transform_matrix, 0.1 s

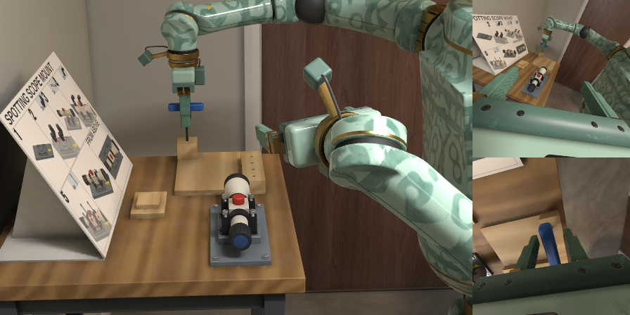R 582 -407 104, -1 0 -100, 0 -100 0, 44. L 396 285 327, 19 -96 -18, -97 -21 10, 110. Base. Camera 510 1241 666, -2 -93 -37, -100 3 -1
right matrix: 1.000 0.002 -0.006 0.582 0.002 -1.000 0.000 -0.407 -0.006 0.000 -1.000 0.104; gripper: 0.044
left matrix: 0.137 -0.971 0.194 0.396 -0.155 -0.215 -0.964 0.285 0.978 0.102 -0.180 0.327; gripper: 0.110
base: 0.000 0.000 0.000

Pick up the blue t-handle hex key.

right gripper: 0.004
